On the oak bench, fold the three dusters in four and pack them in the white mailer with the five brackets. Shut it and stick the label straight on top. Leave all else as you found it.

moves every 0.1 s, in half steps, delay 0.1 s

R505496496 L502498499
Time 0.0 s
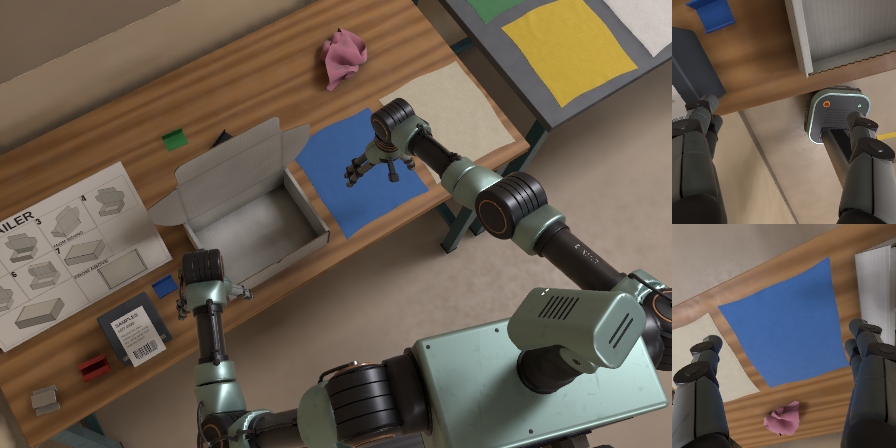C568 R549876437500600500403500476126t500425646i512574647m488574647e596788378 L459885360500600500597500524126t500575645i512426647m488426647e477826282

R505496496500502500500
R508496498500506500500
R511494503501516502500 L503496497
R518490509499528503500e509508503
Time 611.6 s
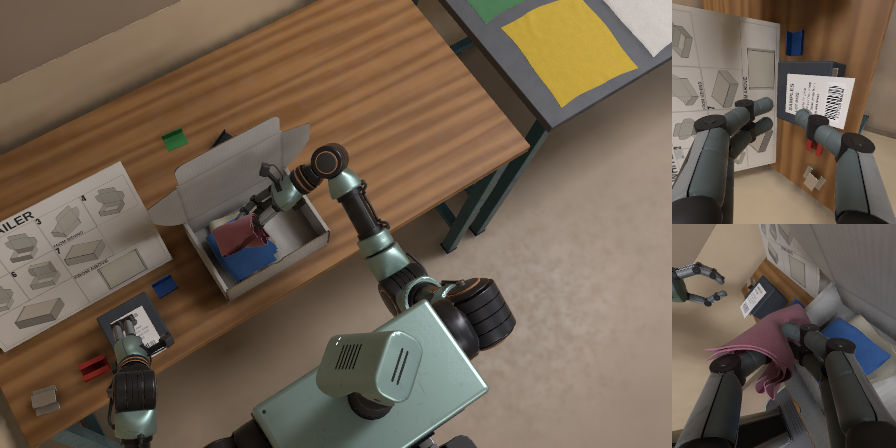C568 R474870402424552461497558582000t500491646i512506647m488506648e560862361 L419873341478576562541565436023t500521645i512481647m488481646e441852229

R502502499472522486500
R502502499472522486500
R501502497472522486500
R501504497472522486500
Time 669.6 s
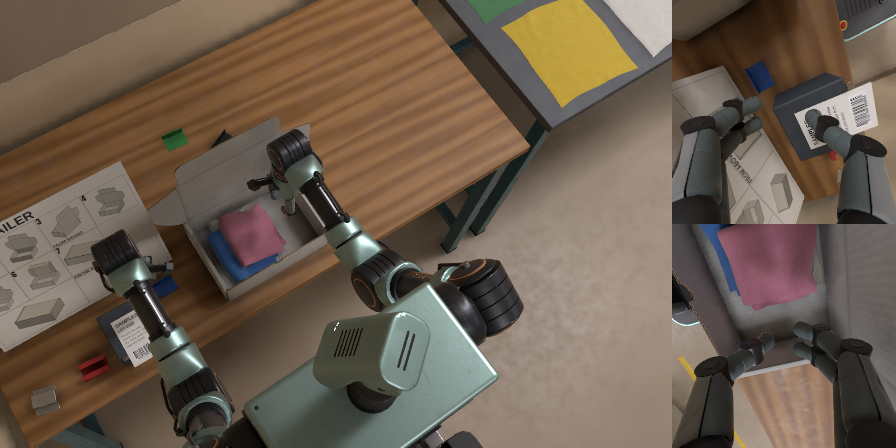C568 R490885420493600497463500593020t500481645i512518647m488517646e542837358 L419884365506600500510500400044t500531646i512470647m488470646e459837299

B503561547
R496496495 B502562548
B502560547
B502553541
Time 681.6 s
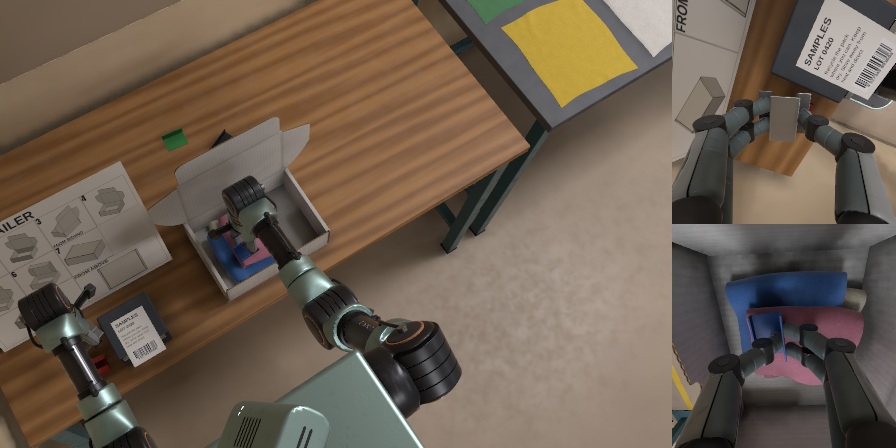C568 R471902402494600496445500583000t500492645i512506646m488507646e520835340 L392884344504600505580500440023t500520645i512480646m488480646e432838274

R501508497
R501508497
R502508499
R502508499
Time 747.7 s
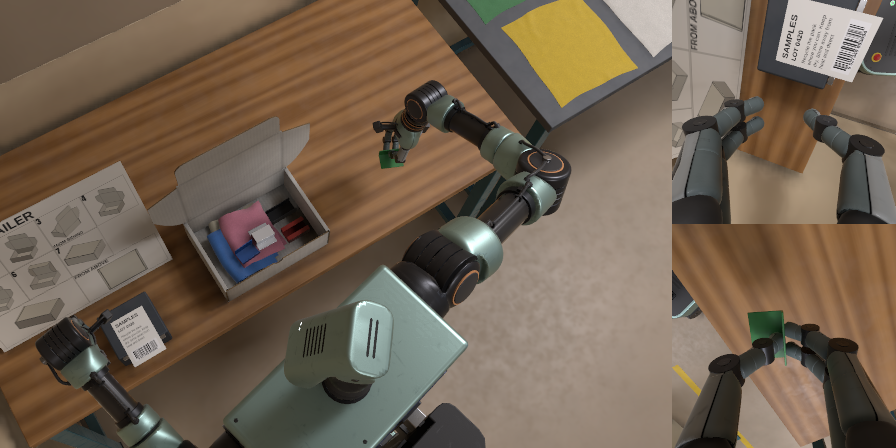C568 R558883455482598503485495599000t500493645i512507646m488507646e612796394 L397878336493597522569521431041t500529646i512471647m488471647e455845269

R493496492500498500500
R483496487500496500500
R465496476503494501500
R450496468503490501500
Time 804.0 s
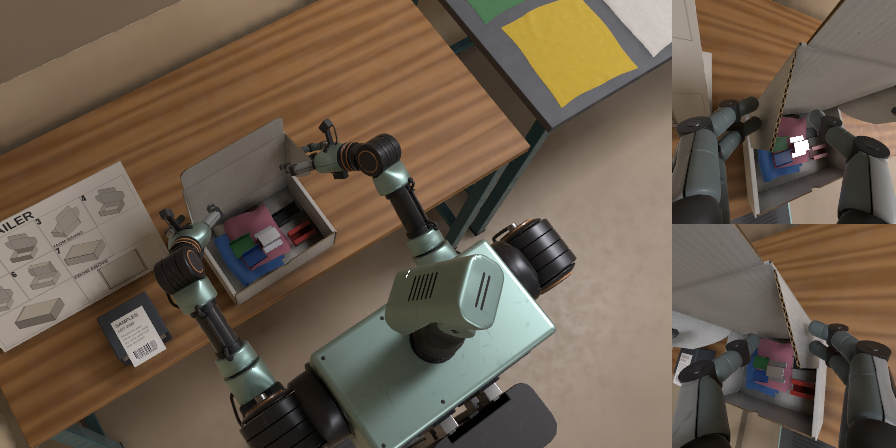C568 R501861435431568526563539567051t500466646i512533647m488534646e584846357 L449861401502568573586461534050t500534646i512466647m488469647e492846296

R510496499510474492500 L497496490498526513500
R512496498511474494500m500500501 L499496490497526511500
R512498498511474494500 L498498488497526511500m500499500
R514500498510474492500 L500500487496526512500
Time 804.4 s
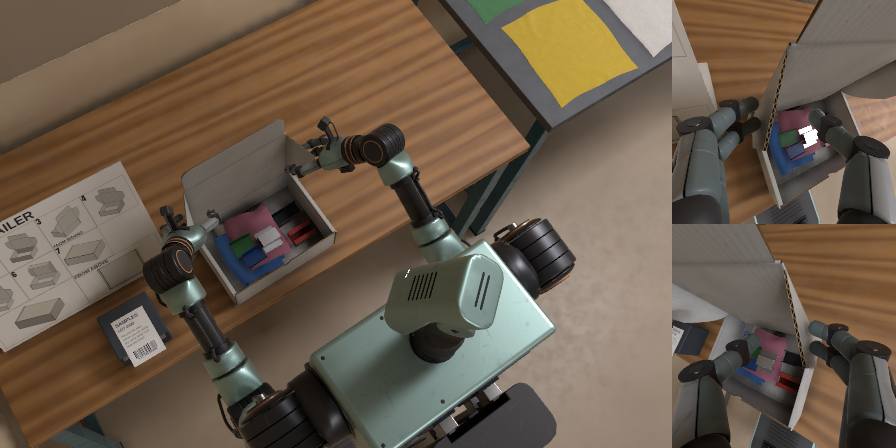C568 R503860435430570518551530580051t500466646i512533647m488535646e587846363 L449860399509570571594470518050t500534646i512466647m488468646e486845295

R514500498512474492500 L500500487496526514500
R514500498512474492500 L499498485498526513500
R515500495510474492500 L501500483497526511500
R515500493510474492500 L503500484497524511500
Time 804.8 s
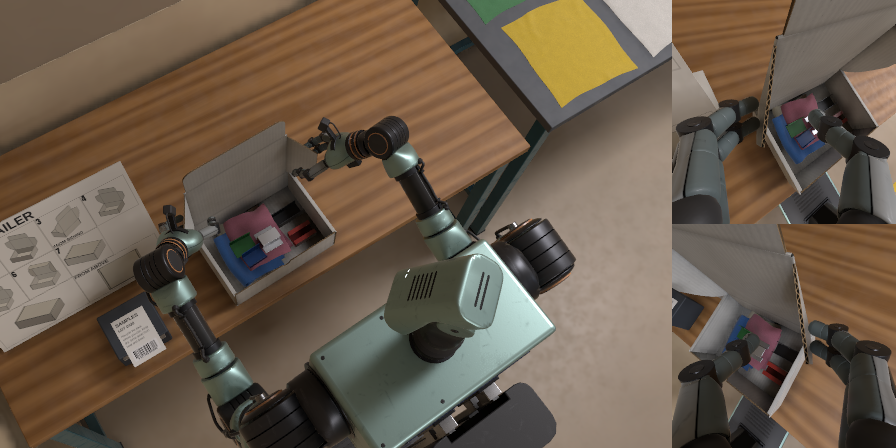C568 R506861435432572511536520591051t500466646i512533647m488535647e589845367 L448861397515572567598479500050t500534646i512466647m488467646e481845295

R517502494510474492500 L503502484496524512500
R517502494510474492500m500499500 L503502482496524512500
R517502494510476492500m500498500 L505502482497526511500
R516502492511476494500 L506502481497524511500
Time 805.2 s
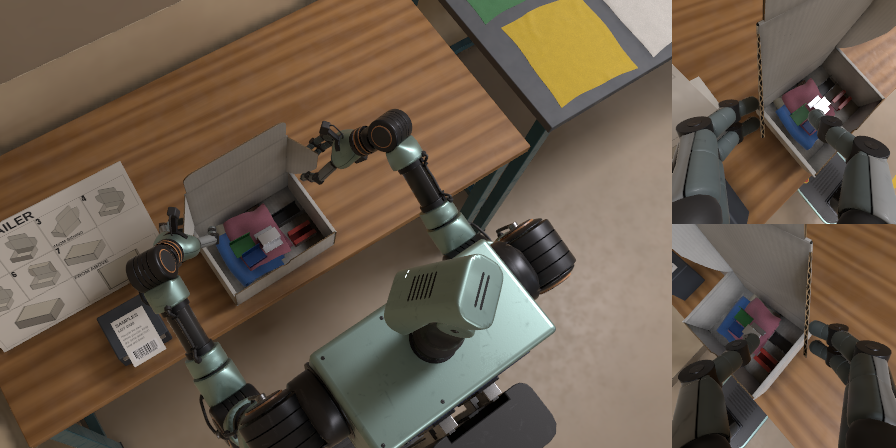C568 R509862434435576504519512597051t500466646i512533647m488535647e591844371 L449862393521576562598487483051t500534646i512466647m488467646e479844295

R516502491509478495500 L505502482497522511500
R515502493507484496500 L506500485499518509500i500501500
R509500495505488496500 L503500491500512506500
R505498496503494497500 L502500493499506503500i500502500
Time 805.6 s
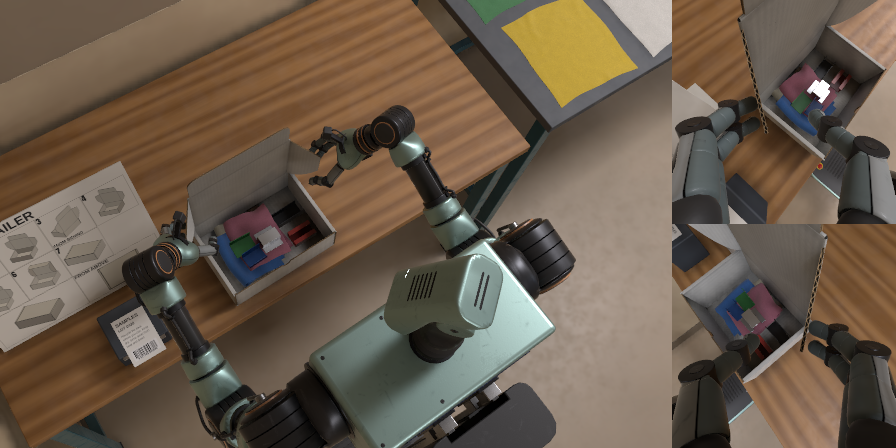C568 R512863432438578499504505600051t500466646i512533647m488533647e593844373 L450862390524578557594495467051t500534646i512466647m488467646e477844294

hold
R501498497
Li500503500
hold
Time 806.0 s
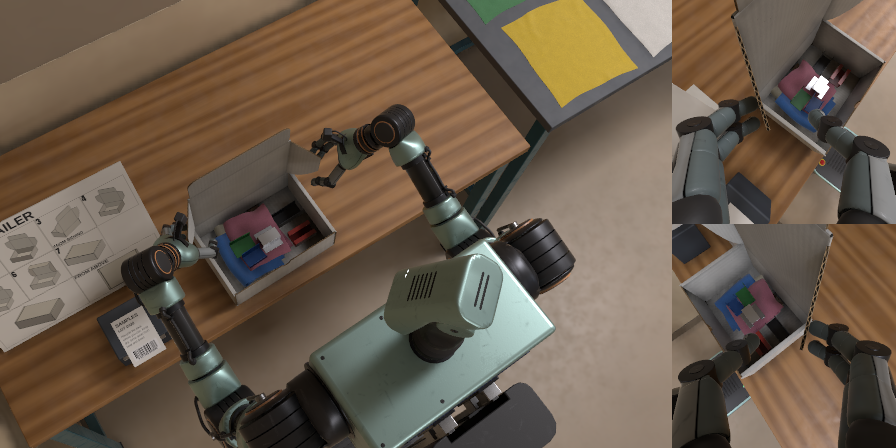C568 R513863432439579498502504600051t500466646i512533647m488533647e593844373 L450863389525579556594495465051t500534646i512466647m488467646e477844294

R506496500t500505500i500495500m500494500
R513494502 L499498496
R521488506500498500500t500505500i500495500m500494500 L496498493i500502499
R528478510t500506500i500495500m500494500 L491498490
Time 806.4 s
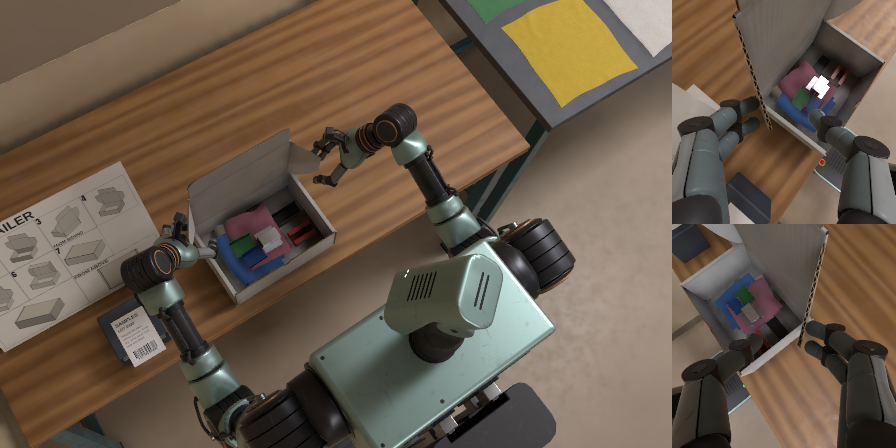C568 R514862433439579498502504600043t500470646i512529647m488529647e594844373 L449863389525579556594495465050t500534646i512468647m488467646e476844294

R527462510501492502500t500506500i500495500 L488498489i500499500
R517446507501482504500t500503499i500498499m500497499 L486498490
R506432506501476504500t500511497i500491498m500491498 L488498489
R502424506501474504500t500501500i500498500m500499500 L491498492
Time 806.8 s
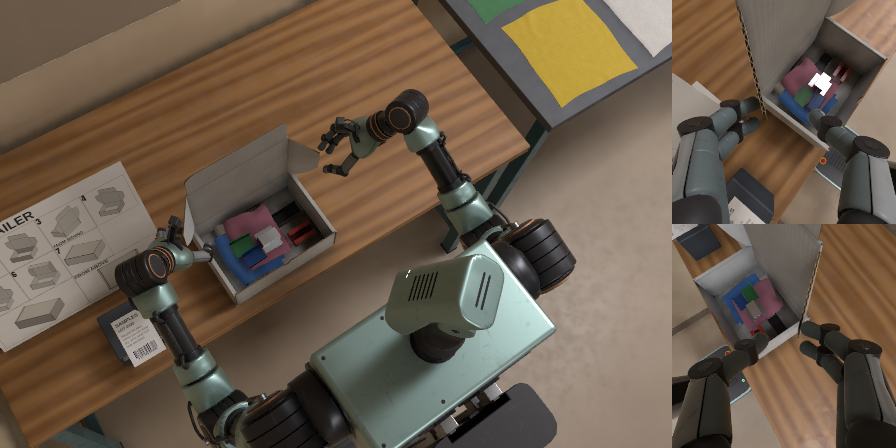C568 R519854435438578493493503600032t500475645i512525646m488524647e599841380 L447863387525579556594495465050t500534646i512468647m488467646e474843292

R497424505501474504500 L494498496
R493430504503476503500
R482430502501478504500
R466430500501478504500
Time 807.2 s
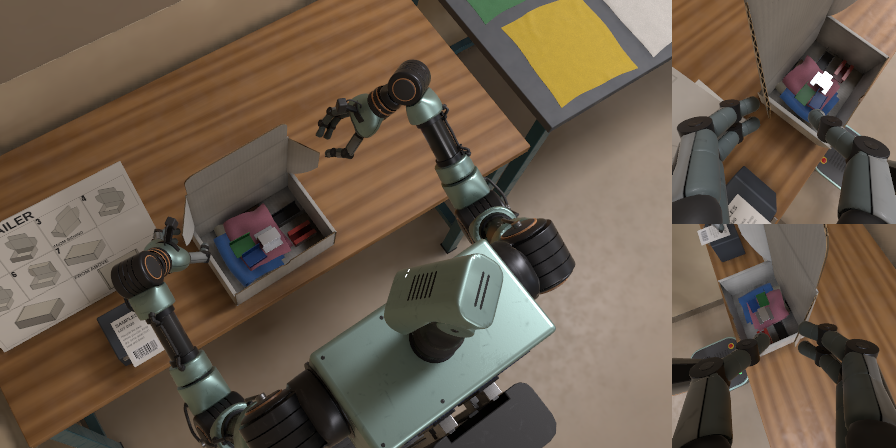C568 R517837436438576482474501596029t500476645i512523646m488523647e594834393 L446863387525579556594495465050t500534646i512467647m488467646e472843291

R454434500501478504500
R444440504503478503500
R441454505503478503500
R439470507501478504500
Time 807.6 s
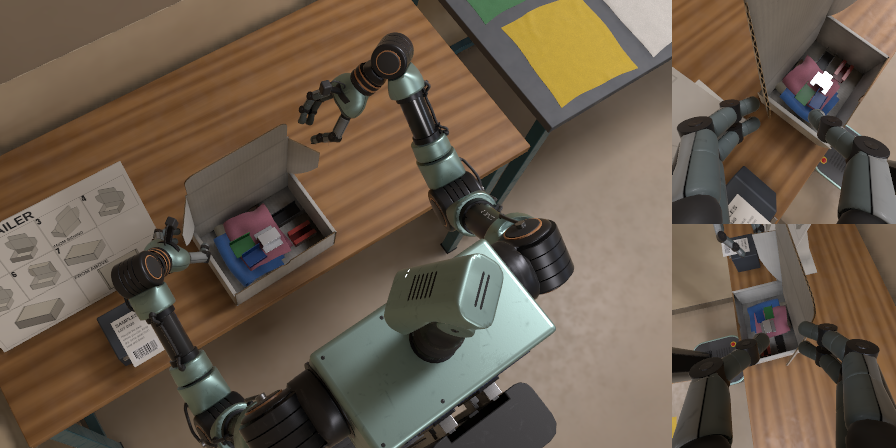C568 R507826437439575474460499592030t500476645i512523646m488523647e582829398 L446863387525579556594495465050t500534646i512467647m488467646e472843291

R443484512501478504500
R451498516503480503500
R459504516503482503500
R473506509501488502500
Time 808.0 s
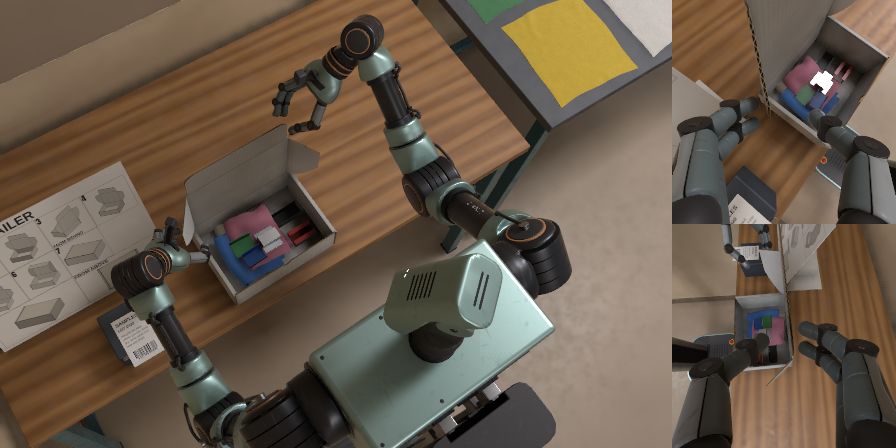C568 R495824440443574466446497584030t500476645i512523646m488523647e568820401 L446863387525579556594495465050t500534646i512467647m488467646e472843291

R487504504501494502500
hold
R502498499502500499500
hold
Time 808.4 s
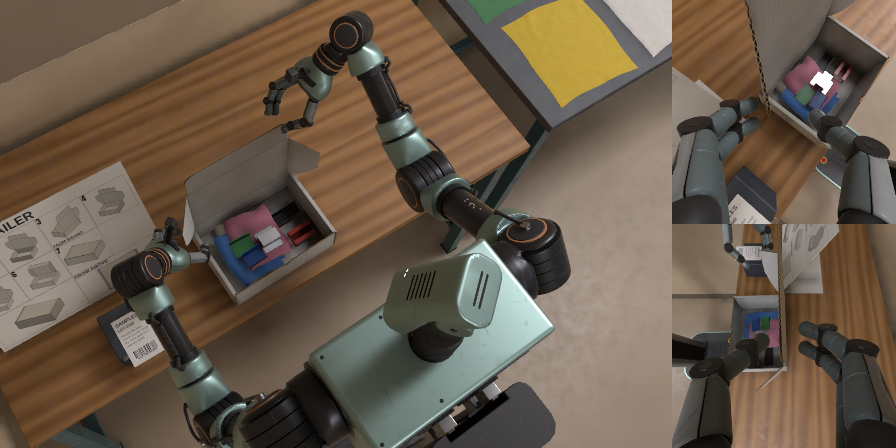C568 R493825441444574463443497582030t500476645i512523646m488523647e565817403 L446863387525579556594495465050t500534646i512467647m488467646e472843291

R501498497 L501498497
hold
R501500497t500505500i500495500m500495500
R499502496
R494508494t500505500m500494500
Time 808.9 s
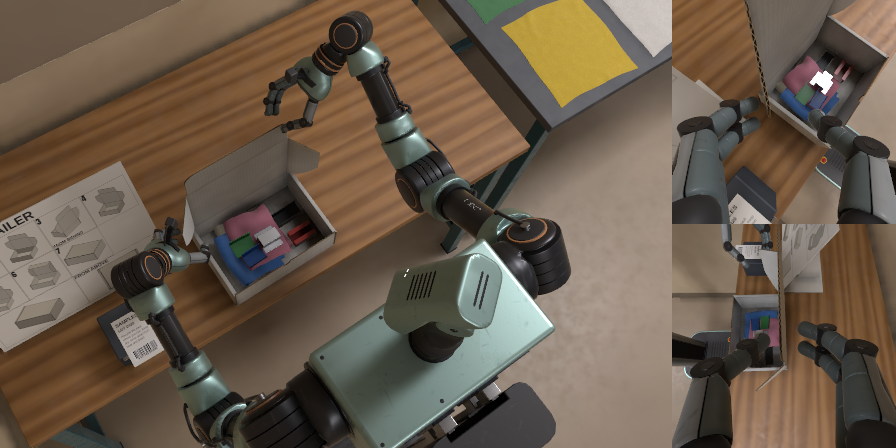C568 R492825441444574464443497582026t500478646i512521646m488521647e564817403 L446863387525579556594495465050t500534646i512467647m488467646e472843291

R490516489t500504500i500495500m500495500
R484522484t500507498i500495499m500495498
R480526483501500502500t500502500i500497500m500498500
R480526483t500507497i500495498m500494498
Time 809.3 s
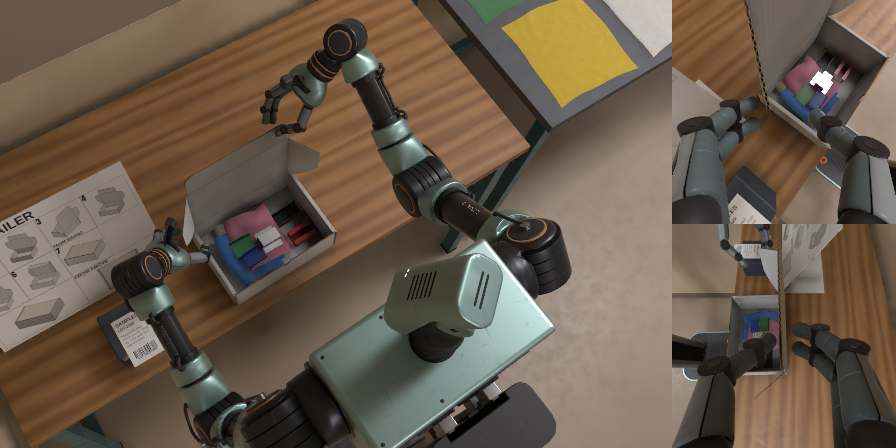C568 R489829438444574464443496582013t500485645i512515646m488514646e563819400 L446863387525579556594495465050t500534646i512467647m488467646e472843291

R484524484t500498501i500501501m500501501
R487518487t500498501i500501501
R493512492
R496506495m500501500
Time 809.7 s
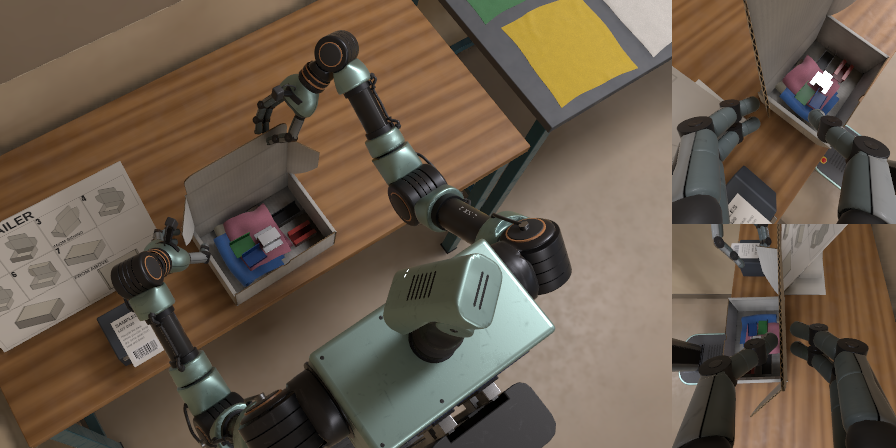C568 R486834436443574464443496582013t500485645i512515647m488514647e561820397 L446863387525579556594495465050t500534646i512467647m488467646e472843291

hold
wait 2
Rt500505500i500495500m500495500
R503496497502502499500
Rt500505500i500494500
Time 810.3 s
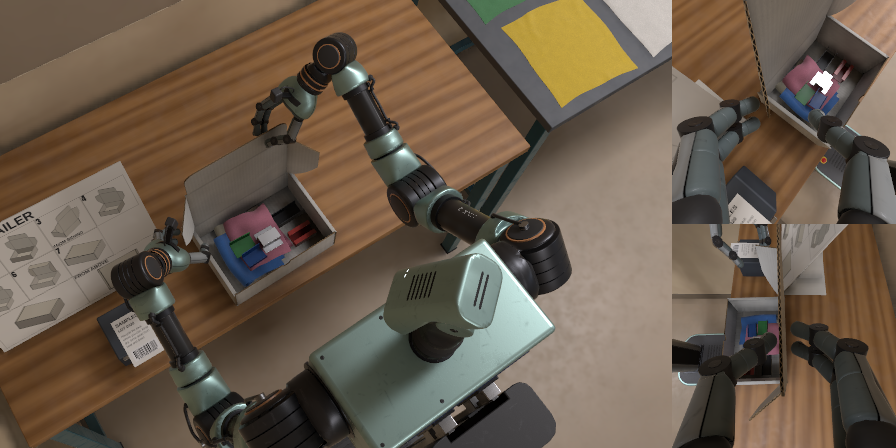C568 R485834436443574464443496582013t500485645i512514647m488514646e561821397 L446863387525579556594495465050t500534646i512467647m488467646e472843291

Rt500505500i500494500m500495500
Rt500505500i500494500m500495500
Rt500505500m500495500
Rt500505498i500495498m500497499
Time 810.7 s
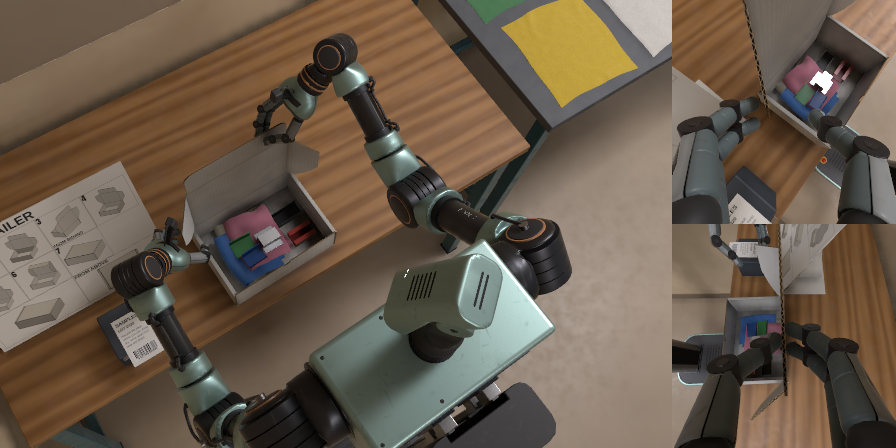C568 R485834436443574465443496582000t500491646i512508648m488508647e561821396 L446863387525579556594495465050t500534646i512467647m488467646e472843291

Rt500515492i500487494m500489495
Rt500524485i500480489m500482490
R503498497503500501500t500527482i500478487m500480488
R505498496503498503500t500527483i500477487m500479488
R507498496508498506500t500526484m500480489
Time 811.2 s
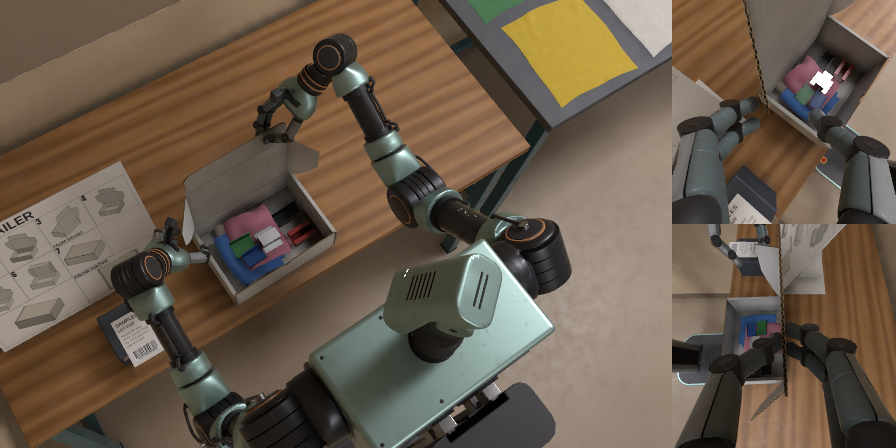C568 R485834436443575465443495582000t500493645i512507647m488507646e561822396 L445863387525579556594495465050t500534646i512467647m488467646e472843291

R508498493511500509500
R509500489514500512500
R509502489517500513500
R509502489519498513500
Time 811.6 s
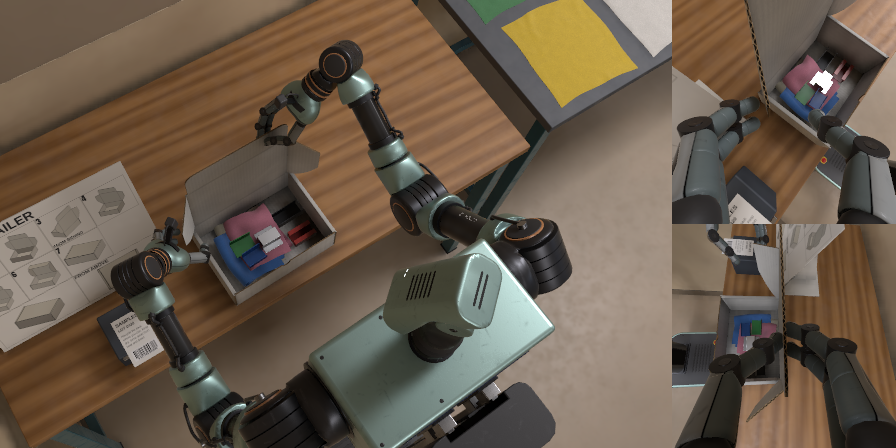C568 R486834435439573470444486581000t500493645i512507647m488506646e563825393 L446863387525579556594495465050t500534646i512467647m488467646e472843291

R509504489519498513500
R510504491517500513500
R510506491516500511500
R508508491518498511500i500475486m500481490
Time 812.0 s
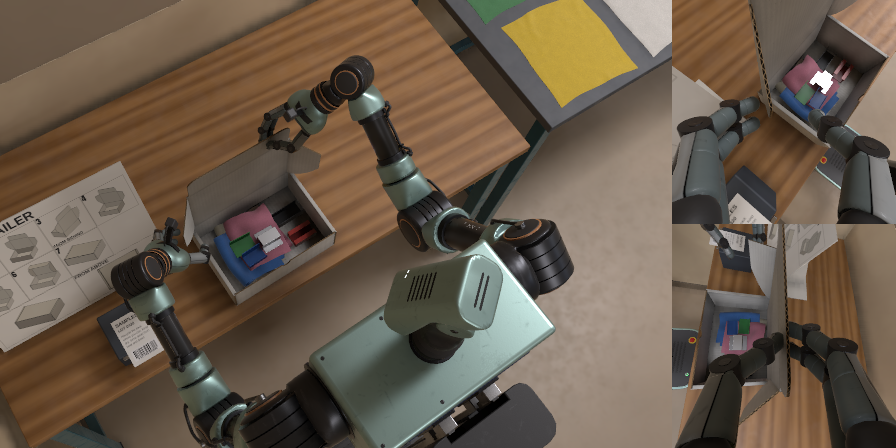C568 R488835433432571480446470578000t500493645i512508647m488506646e567831387 L446863387525579556594495465050t500534646i512467647m488467646e472843291

R508510491519498513500
R508510491519500513500
R508512491516500511500
R508514491516500511500t500524485i500473485
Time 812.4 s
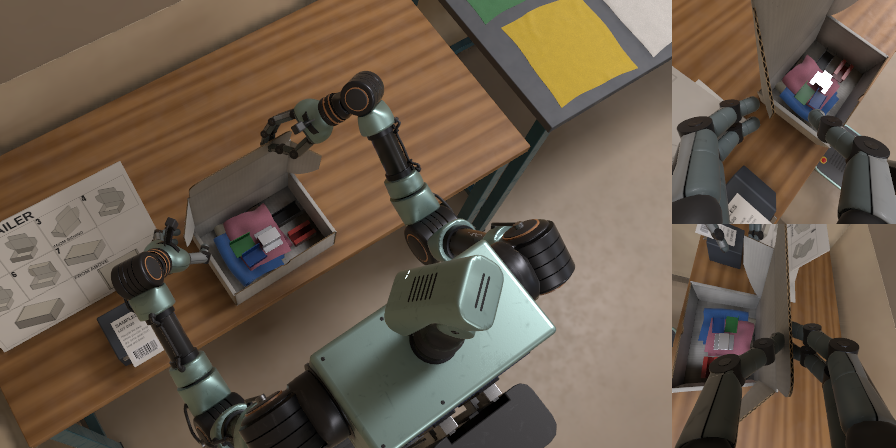C568 R489835431425566490450453573000t500494644i512509647m488506646e572837380 L446863386525579556594495465050t500534646i512467647m488467646e472843291

R508516493518500511500
R508516493518500511500
R508518493518498511500
R508520493518498511500t500523486i500471484
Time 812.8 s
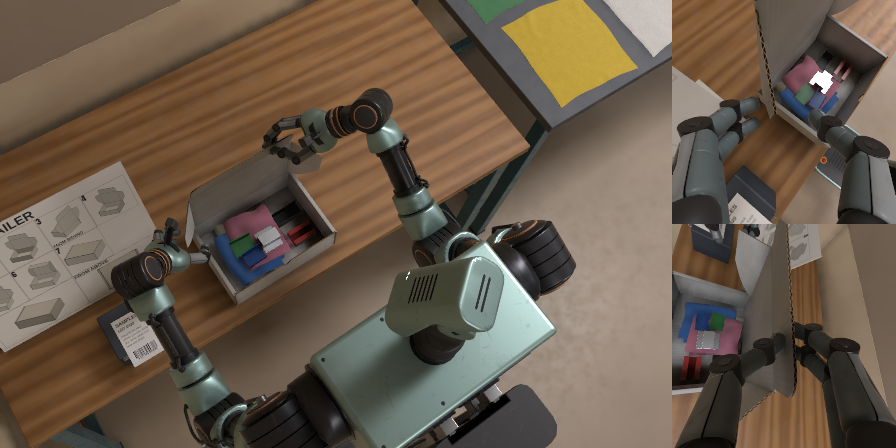C568 R490836429419559498455440566000t500494644i512510648m488506646e577841373 L446863386525579556594495465050t500534646i512467647m488467646e472843291

R506522494518500511500
R506524494518500511500
R507524496518500509500
R499498504494500496500t500522487i500469483
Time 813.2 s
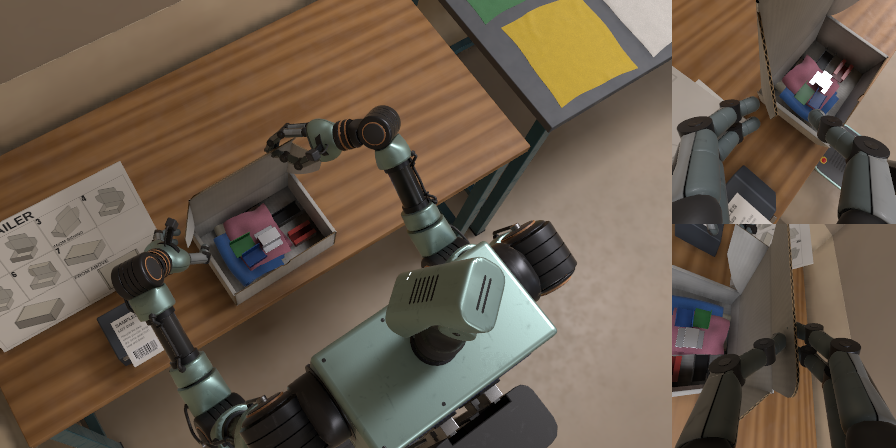C568 R491837428414551505461428557000t500495644i512511648m488506646e582844366 L446862386525579556594495465050t500534646i512467647m488467646e472843291

hold
hold
hold
hold
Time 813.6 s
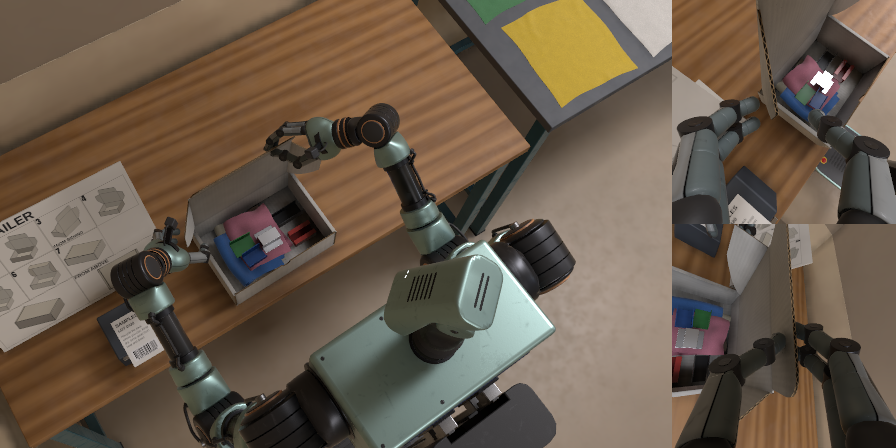C568 R490836429415553503459431560000t500494644i512511648m488505646e579843369 L445863387525579556594495465050t500534646i512467647m488467646e472843291

hold
hold
hold
R500502500503500501500
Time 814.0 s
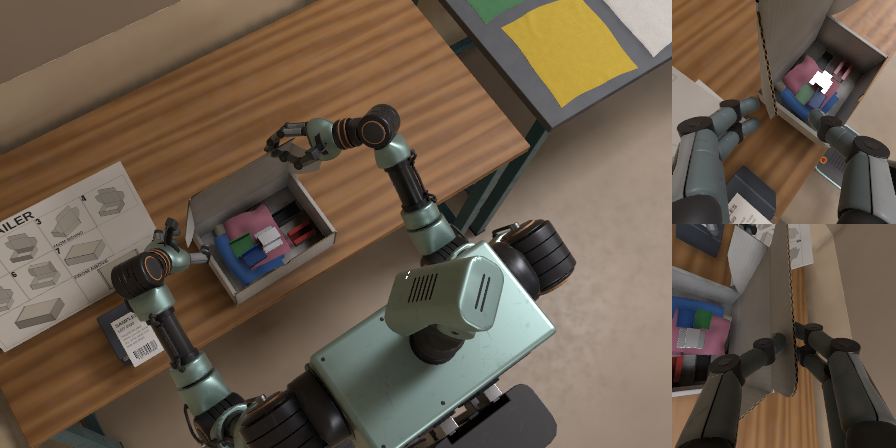C568 R491836428416553503459431560000t500494644i512510648m488505646e580843369 L446863386525579556594495465050t500534646i512467647m488467646e472843291

R502504499
R505508496505498503500
R504512494510498505500
R505516496513500506500
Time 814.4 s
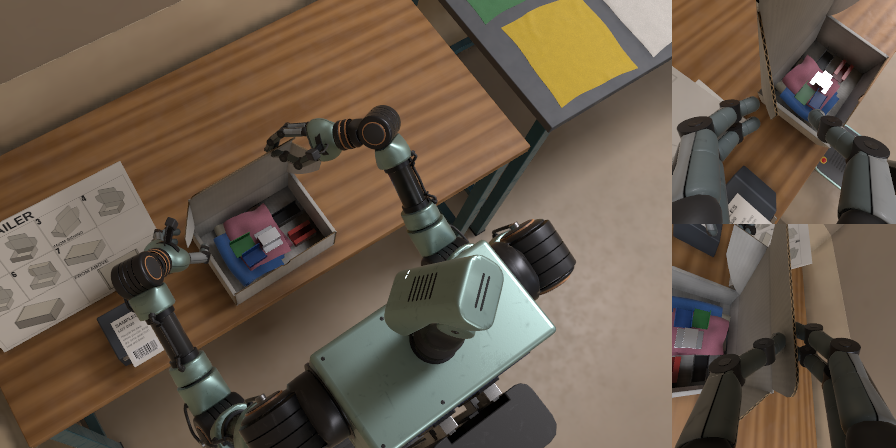C568 R491836428415552504460429558000t500494644i512511648m488505646e581844367 L446862386525579556594495465050t500534646i512467647m488467646e472843291

R505520496513500506500
R505522496510500505500
R505524496512498504500t500522488i500468482m500482491
R504526499512498504500
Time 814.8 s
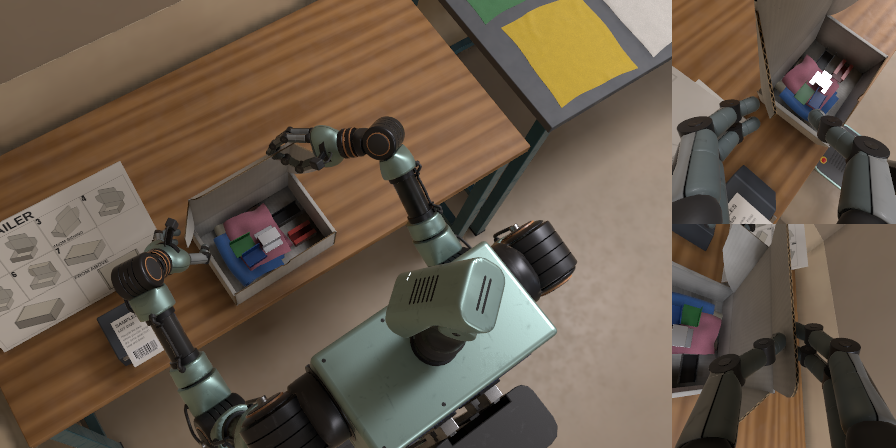C568 R492838427412546509465422552000t500495644i512511648m488506646e584846363 L446862386525579556594495465050t500534646i512467647m488467646e472843291

R504528499515500506500
R505526496515500508500
R505524496516500510500t500522487i500471483m500480489
R505522496516500511500
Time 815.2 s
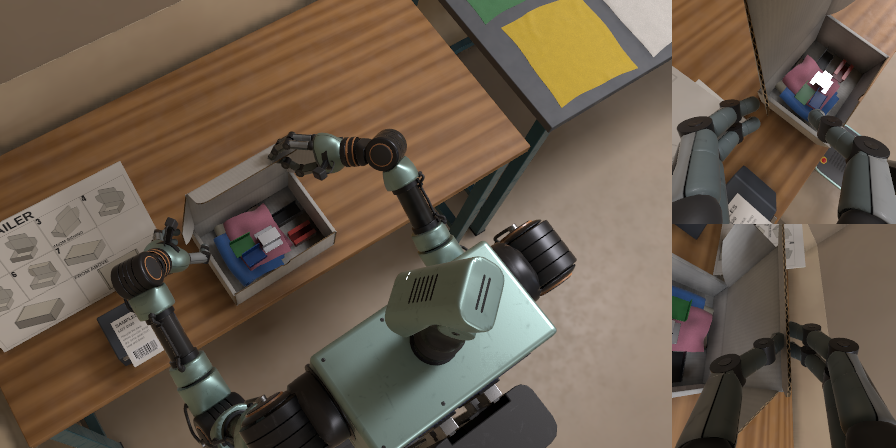C568 R492840426409540513469416544000t500494645i512508647m488507646e587847358 L446863387525579556594495465050t500534646i512467647m488467646e472843291

R505520496518500511500
R505518496518500511500
R505518496516500511500
R505520496516500511500
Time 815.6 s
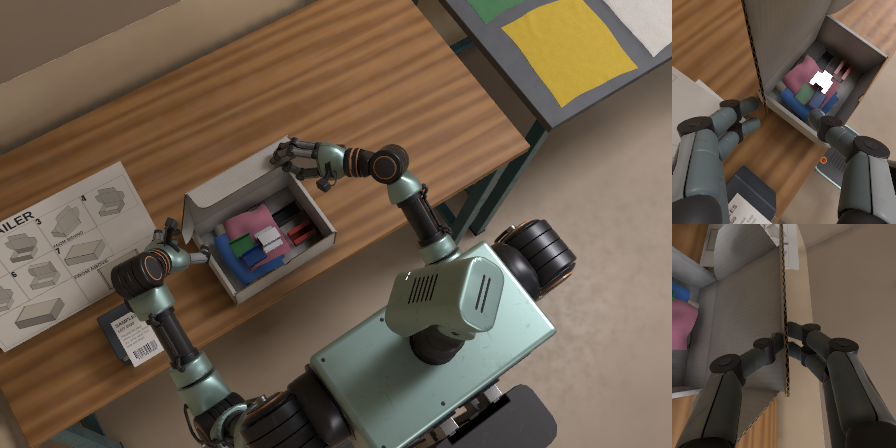C568 R492843426406529518478408532000t500494645i512508647m488507646e591848352 L446863386525579556594495465050t500534646i512467647m488467646e472843291

R504520499516500511500
R504520499518500511500
R504518499518500511500
R504518499516500511500
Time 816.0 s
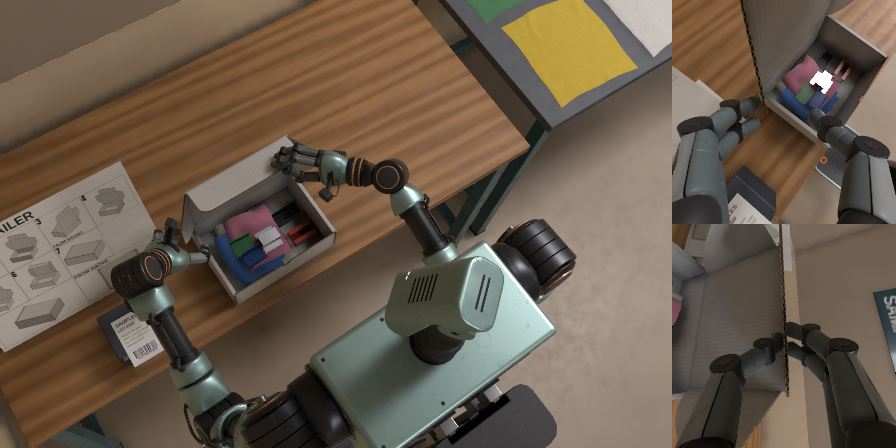C568 R493845425404519521485403521000t500494645i512508647m488507646e593848349 L446863386525579556594495465050t500534646i512467647m488467646e472843291

R504518499516500511500
R504516499514500510500
R504514499511500507500
R504512499508500504500
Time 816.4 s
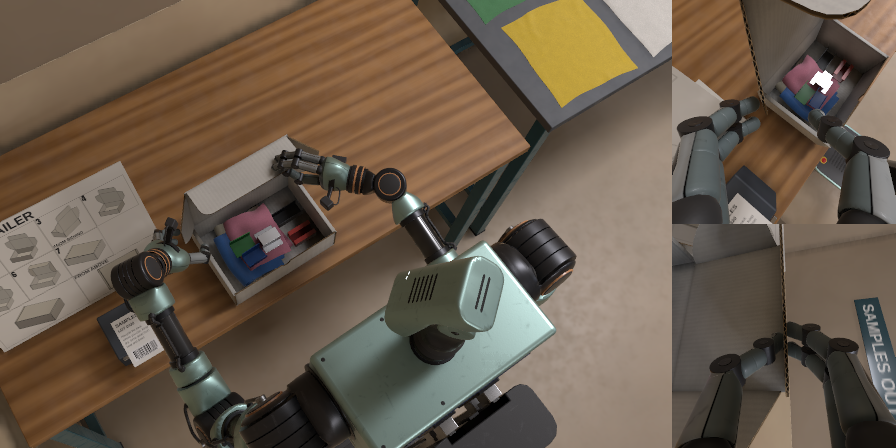C568 R493847425403508522494401509000t500494645i512508647m488507646e595848347 L446863386525579556594495465050t500534646i512467647m488467646e472843291

R504508499505500503500
hold
hold
hold
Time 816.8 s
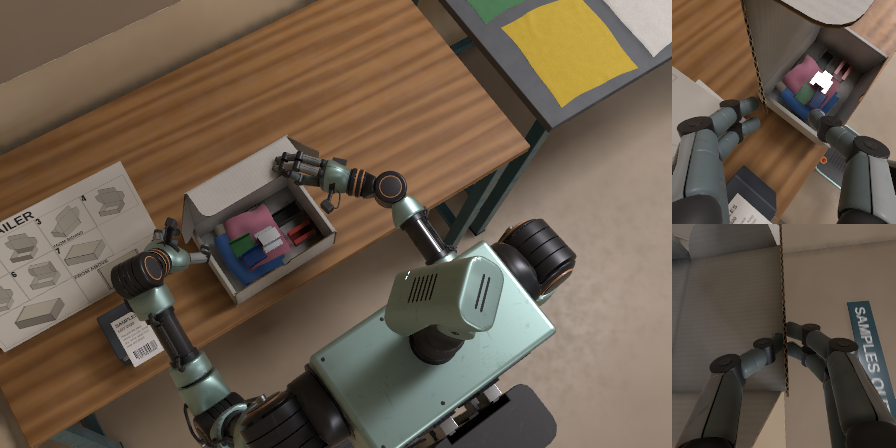C568 R493848425403505523496400505000t500494645i512508647m488507646e595848346 L446863386525579556594495465050t500534646i512467647m488467646e472843291

R503506501502500499500
R503508501503500501500
R503510501506498504500
R503514501511498507500
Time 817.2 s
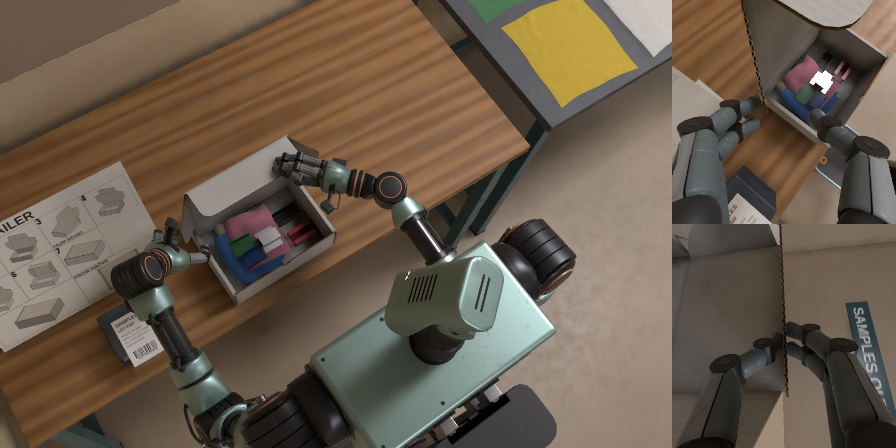C568 R493848425403503523497400504000t500494645i512508647m488507646e595848346 L446863386525579556594495465050t500534646i512467647m488467646e472843291

R501516502514500510500
R501516504516500511500i500473485m500478489
R501518504516500511500
R501518504518500511500
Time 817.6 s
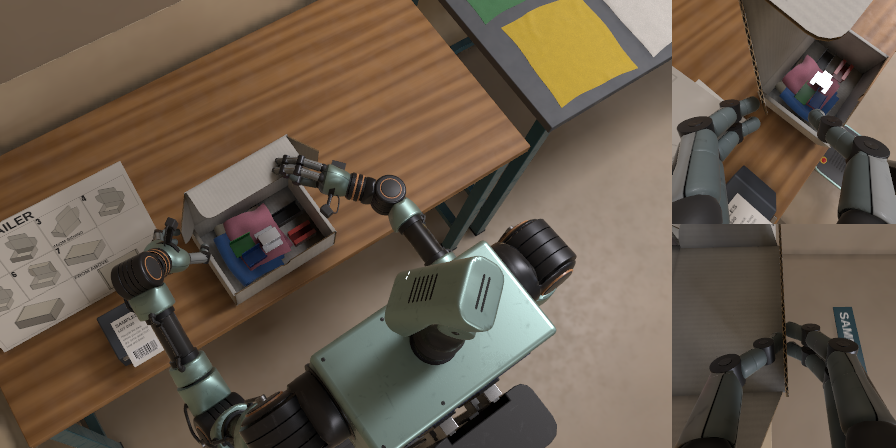C568 R493851425403492522506401491000t500494645i512507647m488507646e595848347 L446863386525579556594495465050t500534646i512467647m488467646e472843291

R501518502518500511500
R501518504519500513500
R501516504517500513500
R501516504516500511500
